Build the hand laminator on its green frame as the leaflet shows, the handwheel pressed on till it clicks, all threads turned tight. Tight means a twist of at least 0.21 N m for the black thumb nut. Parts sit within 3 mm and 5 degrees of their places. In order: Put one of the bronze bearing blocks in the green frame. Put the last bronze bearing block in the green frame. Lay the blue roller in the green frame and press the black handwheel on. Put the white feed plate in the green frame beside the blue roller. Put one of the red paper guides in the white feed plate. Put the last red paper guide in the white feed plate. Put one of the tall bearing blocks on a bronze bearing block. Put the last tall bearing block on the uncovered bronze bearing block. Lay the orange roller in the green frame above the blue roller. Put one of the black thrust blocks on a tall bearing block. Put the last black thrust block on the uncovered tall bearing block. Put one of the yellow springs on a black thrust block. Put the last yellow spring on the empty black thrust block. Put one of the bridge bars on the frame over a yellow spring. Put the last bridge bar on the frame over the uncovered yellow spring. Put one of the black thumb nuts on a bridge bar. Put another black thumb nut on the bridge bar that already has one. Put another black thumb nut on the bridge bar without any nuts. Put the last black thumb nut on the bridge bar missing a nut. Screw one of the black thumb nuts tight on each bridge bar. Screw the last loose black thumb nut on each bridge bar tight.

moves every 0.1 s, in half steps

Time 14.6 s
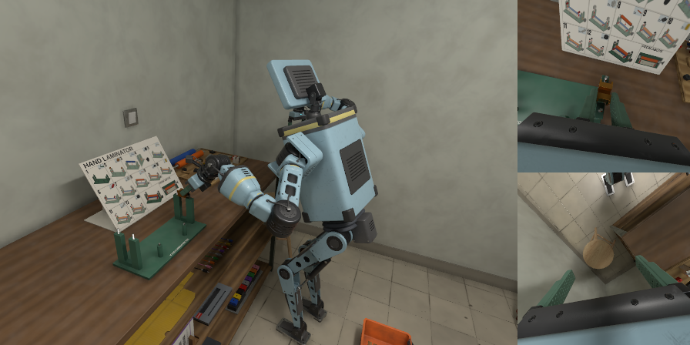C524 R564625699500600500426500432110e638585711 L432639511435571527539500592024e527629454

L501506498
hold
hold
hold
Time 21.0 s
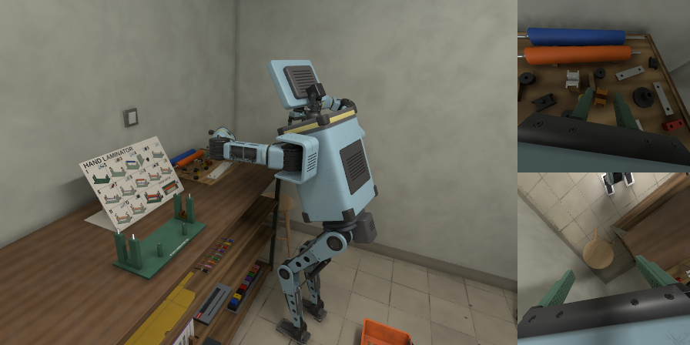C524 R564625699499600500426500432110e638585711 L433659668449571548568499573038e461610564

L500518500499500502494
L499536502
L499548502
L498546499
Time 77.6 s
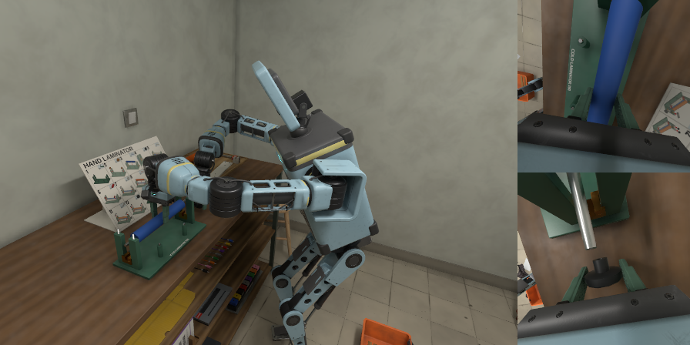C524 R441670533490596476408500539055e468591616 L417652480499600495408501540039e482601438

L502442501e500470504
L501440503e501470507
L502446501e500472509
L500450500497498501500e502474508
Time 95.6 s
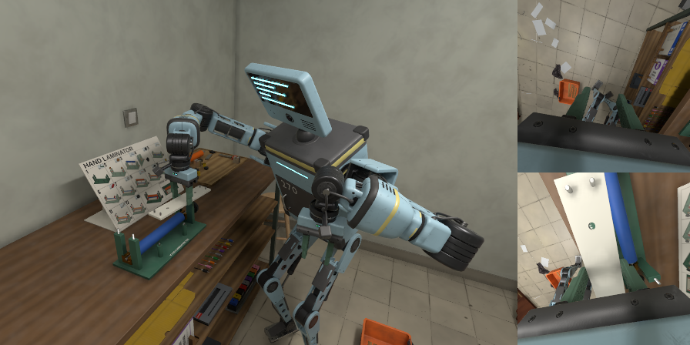C524 R439633480500600501412500548057e440574559 L546625402500600500407500536048e615596387

B500499549
B500499538
B500499526
B500499513
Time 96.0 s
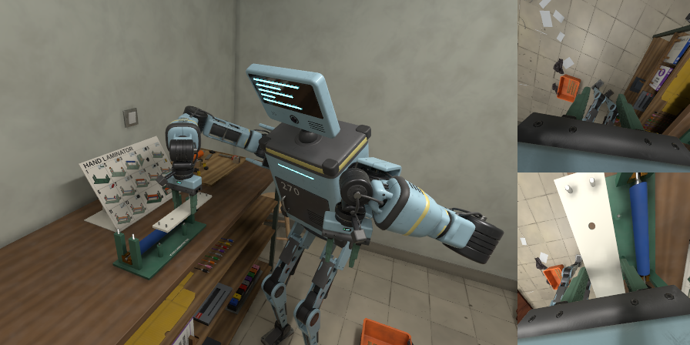C524 R444633467500600501408500538057e437574543 L559625400500600500403500526048e632596394

hold
hold
R500500500
hold
hold
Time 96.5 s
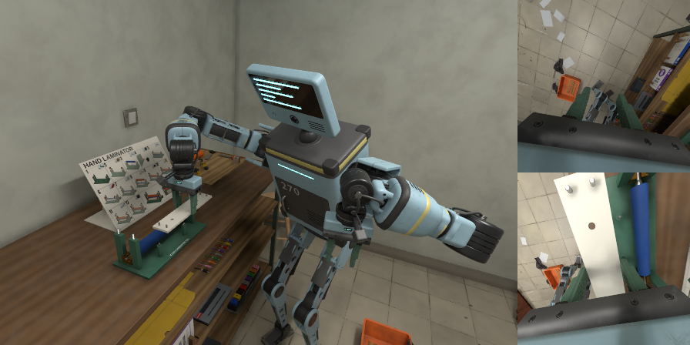C524 R444633467500600500408500538057e437574543 L559625400500600500403500526048e632596394

hold
R499512502
R496526503
R495544504500502500500
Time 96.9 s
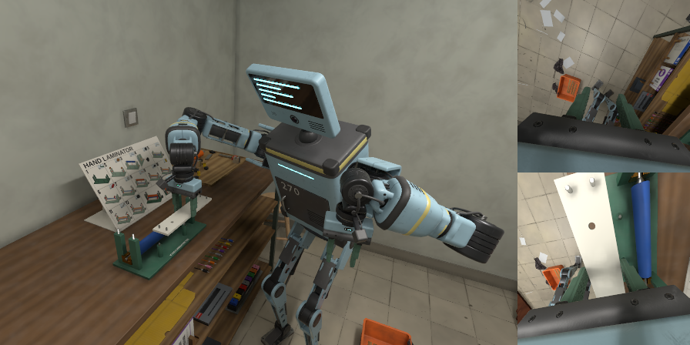C524 R443637467500600500408500538057e436576543 L559625400500600500403500526048e632596394

R495558504
R495564504
R496560503500502500500
R497546501
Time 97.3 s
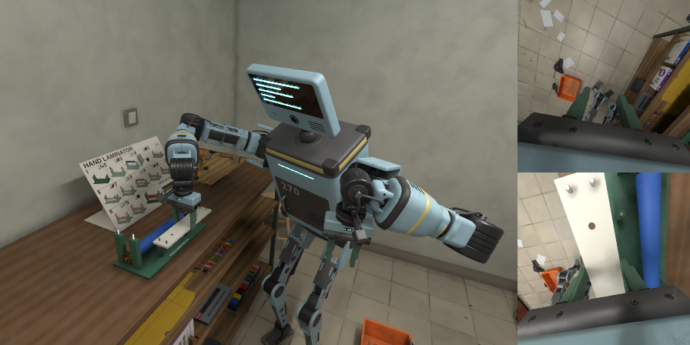C524 R443650468500600500408500540057e434582543 L559625400500600500403500526048e632596394

R499530502
R501514503
hold
hold
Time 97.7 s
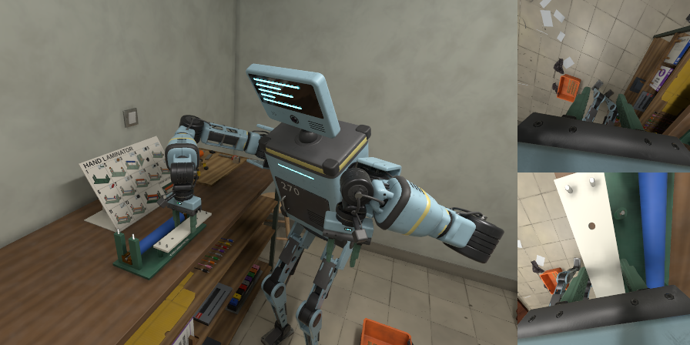C524 R443653468500600500408500540057e434584543 L559625400500600500403500526048e632596394

R483504502
R467508507498498499500
R452512513e494508515
R445514514500498500500e494510515
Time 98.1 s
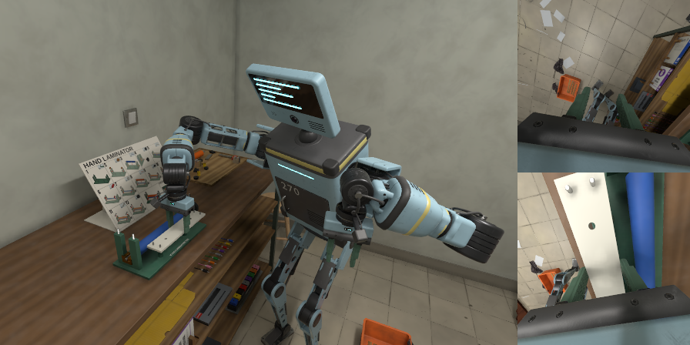C524 R435655470500600500408500539057e433585545 L559625400500600500403500526048e632596394

R458518512e494514508
R476522507e496512507
R487512502e499504502
Re499502502
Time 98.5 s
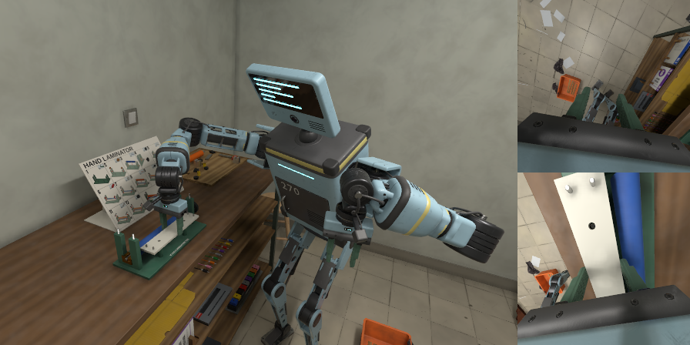C524 R430658471500600500408500538057e432587546 L559625400500600500403500526048e632596394

hold
hold
R500500500
R502506501
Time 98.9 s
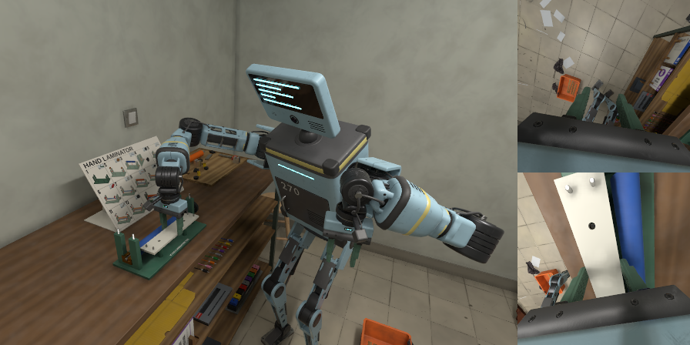C524 R430659471500600500408500538057e432588547 L559625400500600500403500526048e632596394

R502508501
R500508500
R500508500
R500510500
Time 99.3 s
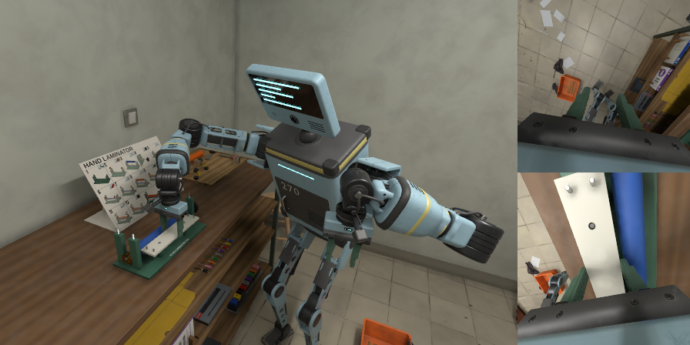C524 R430661471500600500408500538057e432589546 L559625400500600500403500526048e632596394

R500506500500498500500
hold
hold
R500500500
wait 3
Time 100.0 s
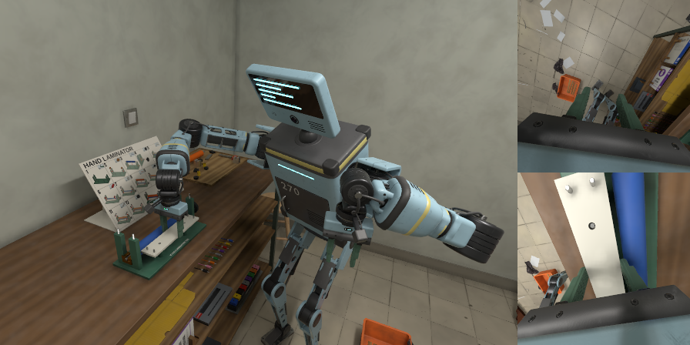C524 R430661471500600500407500538057e432589546 L559625400500600500403500526048e632596394

R500500500500500500510
R500500500500500500505
hold
hold
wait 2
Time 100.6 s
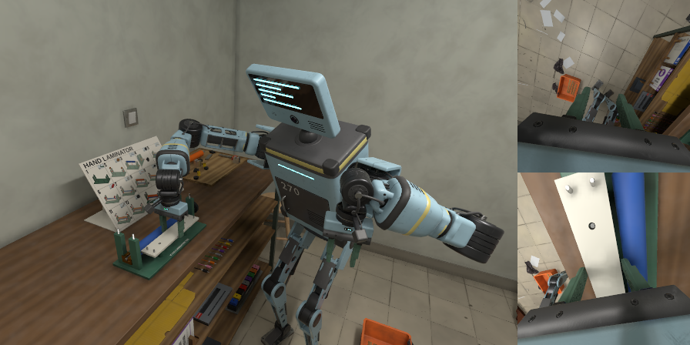C524 R430661471500600500407500538062e432589546 L559625400500600500403500526048e632596394

R500486500
R500466500
R500440500
R501420503
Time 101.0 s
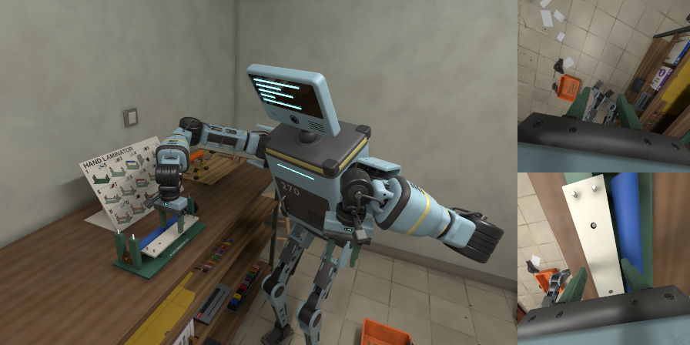C524 R430654472500600500407500538062e432586547 L559625400500600500403500526048e632596394

R500400509500498500500
R500396525500494500472
R504424565500486500500e503466567
R506464605500476500500
